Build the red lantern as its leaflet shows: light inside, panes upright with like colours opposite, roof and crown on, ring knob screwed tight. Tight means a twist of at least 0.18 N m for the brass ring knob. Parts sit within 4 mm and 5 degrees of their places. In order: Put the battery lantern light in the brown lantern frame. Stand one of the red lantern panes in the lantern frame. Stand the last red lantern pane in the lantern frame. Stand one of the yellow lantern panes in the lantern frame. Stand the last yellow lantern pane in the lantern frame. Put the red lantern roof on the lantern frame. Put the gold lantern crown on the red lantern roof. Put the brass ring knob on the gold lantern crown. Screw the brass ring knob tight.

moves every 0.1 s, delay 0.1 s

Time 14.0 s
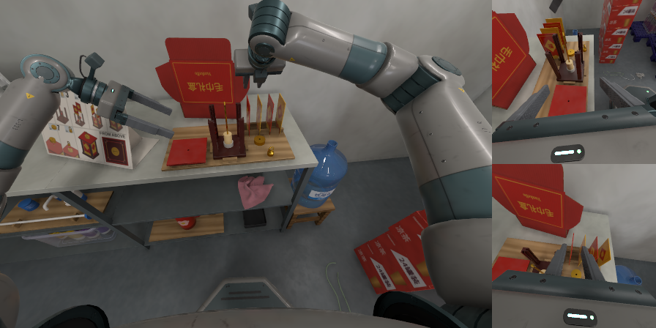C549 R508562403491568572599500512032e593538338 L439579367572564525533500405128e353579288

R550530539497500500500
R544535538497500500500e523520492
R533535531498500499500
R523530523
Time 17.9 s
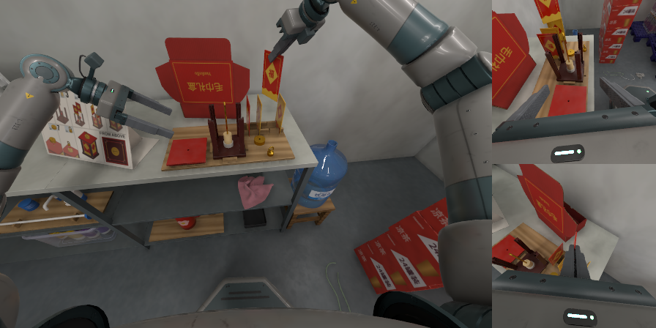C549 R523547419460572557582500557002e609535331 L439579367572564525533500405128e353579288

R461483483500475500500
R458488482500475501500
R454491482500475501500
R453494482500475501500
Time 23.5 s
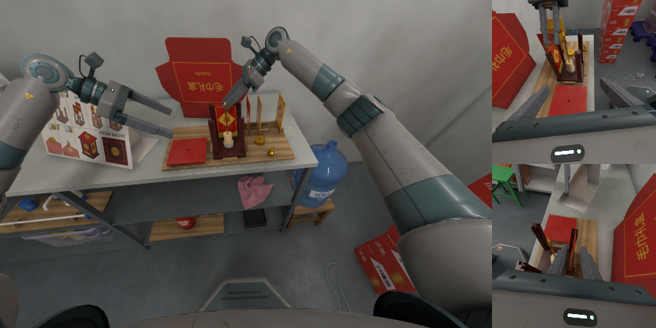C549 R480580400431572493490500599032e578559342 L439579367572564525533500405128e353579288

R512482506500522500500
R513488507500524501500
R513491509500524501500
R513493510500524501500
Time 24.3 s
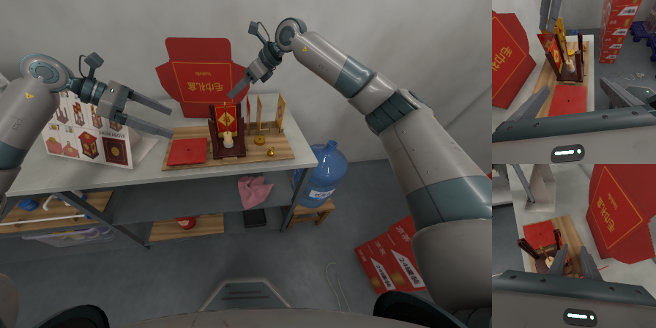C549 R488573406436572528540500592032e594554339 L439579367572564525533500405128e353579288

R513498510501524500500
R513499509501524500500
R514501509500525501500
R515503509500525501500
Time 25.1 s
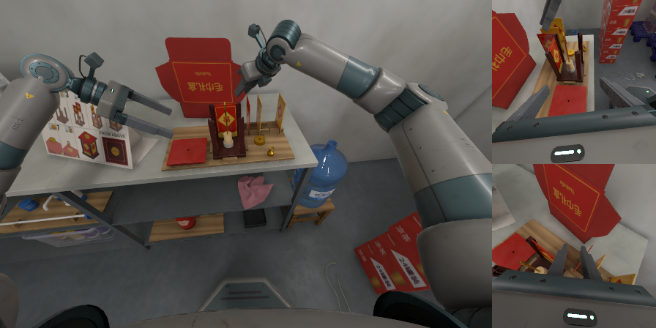C549 R496574413460571557582500557032e596551338 L439579367572564525533500405128e353579288

R516507507501525500500
R514507506501525500500
R512508505500524500500
R508507504500520500500
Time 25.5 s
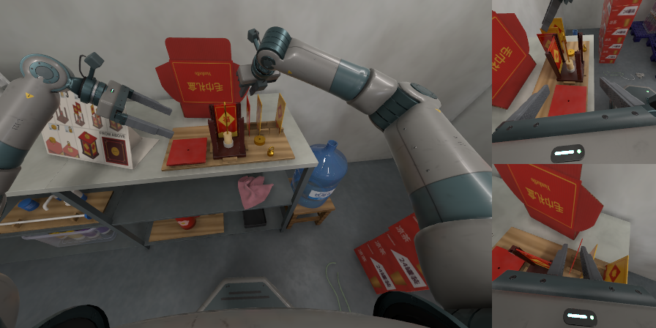C549 R501577416477571567595500532032e593551339 L439579367572564525533500405128e353579288

R506506502500516500500
R504503501
R502501499500505499500
hold
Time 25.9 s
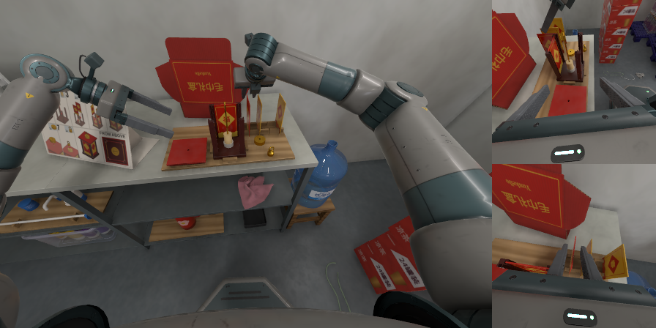C549 R503579417490571570599501513032e588551341 L439579367572564525533500405128e353579288

R501499499
hold
hold
hold
R501506501
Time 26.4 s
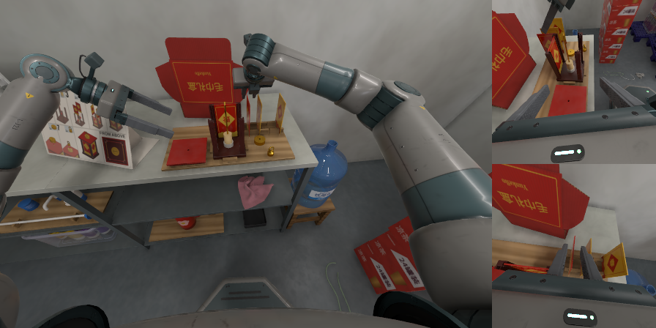C549 R503579417492571570599500512032e587550341 L439579367572564525533500405128e353579288

R501514502
R500522505
R500524506
R500522506
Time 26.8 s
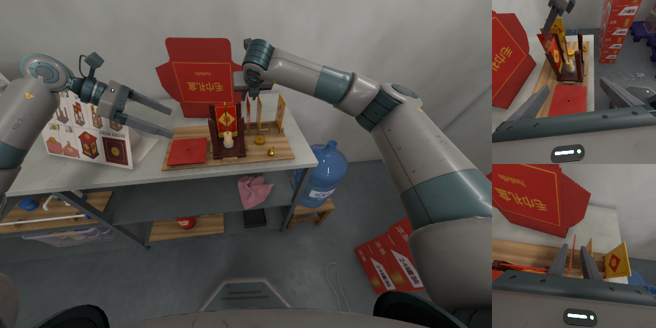C549 R503583418492571570599499512032e586553341 L439579367572564525533500405128e353579288

R500517506
R500510504
hold
hold
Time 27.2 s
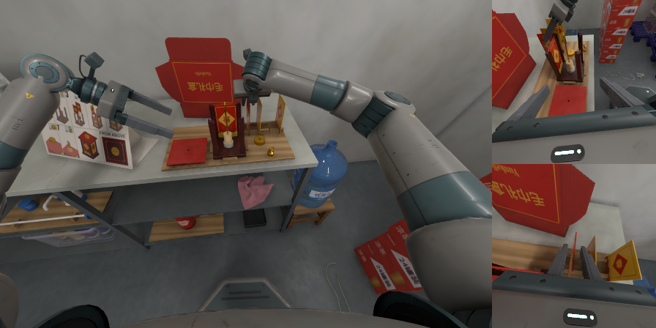C549 R503589420492571570599500512032e586557341 L439579367572564525533500405128e353579288

hold
R501499499500499501468
hold
hold
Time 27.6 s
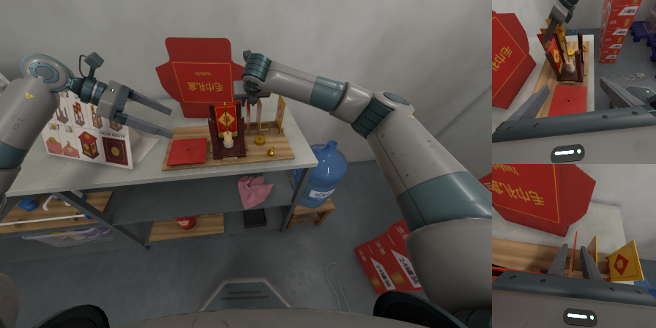C549 R503590421492571570599500512020e586557341 L439579367572564525533500405128e353579288

R501499498500500500500
R501496498
R501486499
R501472499e498482501
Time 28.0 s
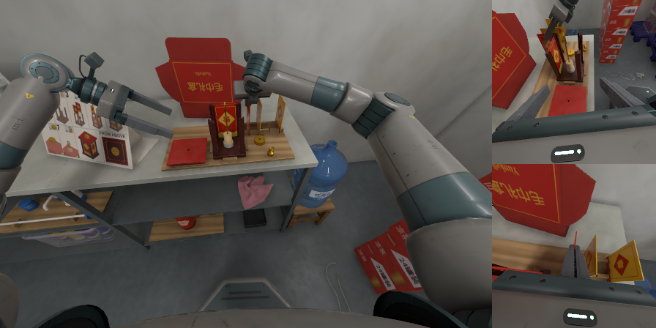C549 R503590421491571570599500512002e586557341 L439579367572564525533500405128e353579288

R501456497500496500500
R500446495500491500500
R500443491500485500500
R499445487500480500500
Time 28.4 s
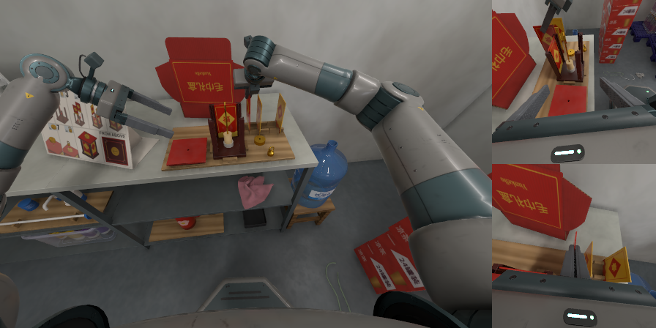C549 R503579420489571569599500516002e587550341 L439579367572564525533500405128e353579288

R499447483500477500500
R498449480500475501500
R498450478500475501500
R496452476500475501500
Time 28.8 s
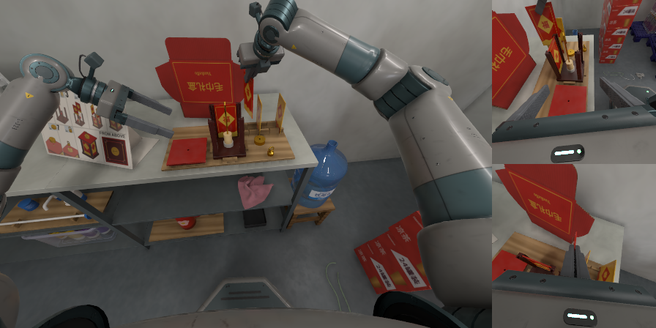C549 R502561416473572564592500539002e593542339 L439579367572564525533500405128e353579288

R495454474500475500500
R493456472500475500500
R491460470500475500500
R489463468500475501500
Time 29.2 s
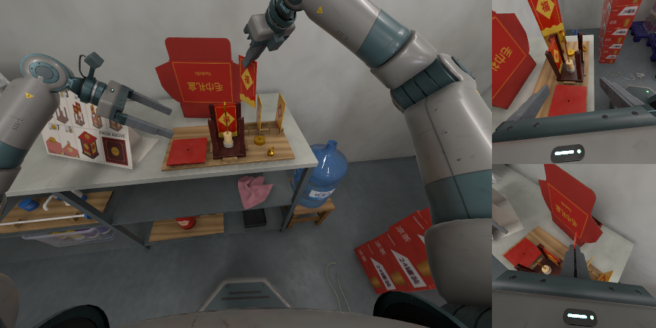C549 R500548409458572556580500560002e597536337 L439579367572564525533500405128e353579288

R486469466500474501500
R484473464500474501500
R482477462500474500500
R481481461500475500500
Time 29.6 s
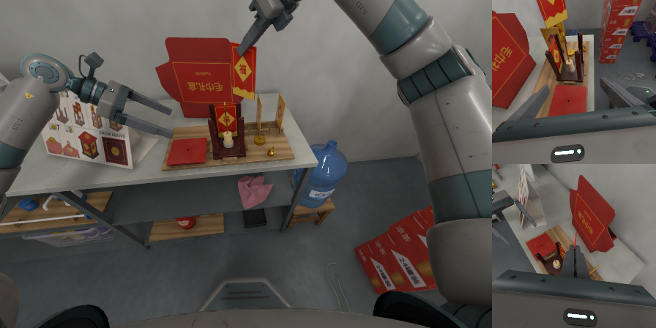C549 R496536397442571539556500583002e597534336 L439579367572564525533500405128e353579288

R480486461500475500500
R481494462500475500500
R482503465500475500500
R482511468500475501500
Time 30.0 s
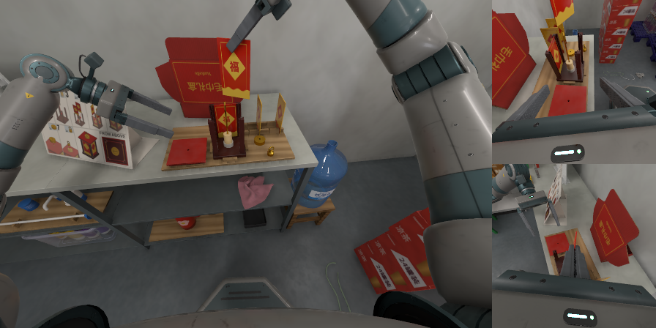C549 R489531385434572522531500595002e594533337 L439579367572564525533500405128e353579288

R483519471500475501500
R485523475500475500500
R490521481500479500500
R494517487500484500500
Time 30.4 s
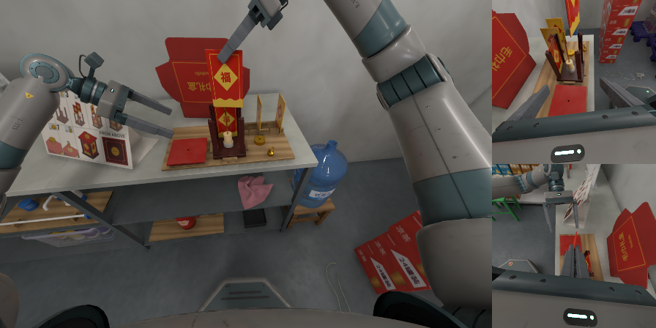C549 R483536376430571502503500600002e589539339 L439579367572564525533500405128e353579288

R498510493500490500500
hold
hold
hold
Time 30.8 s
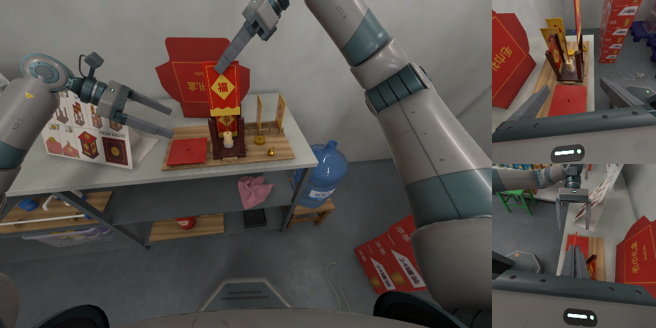C549 R481541373430571492488500599002e586542341 L439579367572564525533500405128e353579288

hold
R502505499
R501511499
R501515499
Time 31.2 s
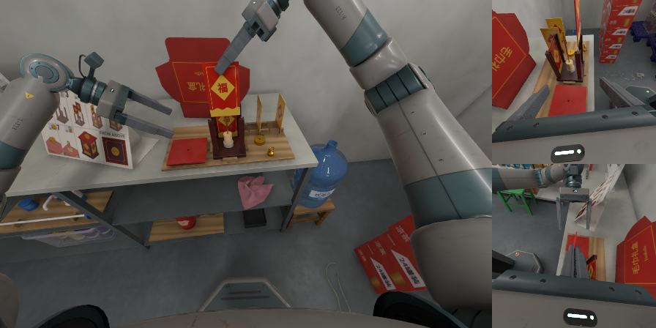C549 R481542373431572492488500599002e586542341 L439579367572564525533500405128e353579288

R501514499
R501514499
R501515498
R501521498
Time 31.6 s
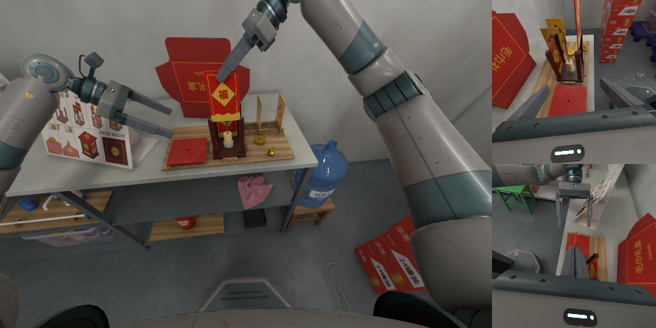C549 R481546373431571492488500599002e587546341 L439579367572564525533500405128e353579288

R502529498
R502540499
R502549499
R501556499
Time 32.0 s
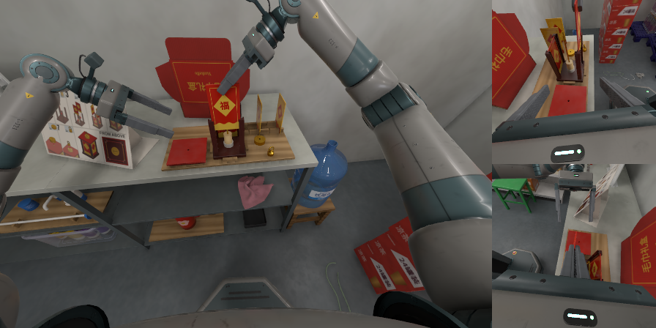C549 R481557373431572492488500599002e589552340 L439579367572564525533500405128e353579288

R501558499
R501557498
R502551498
R501540498
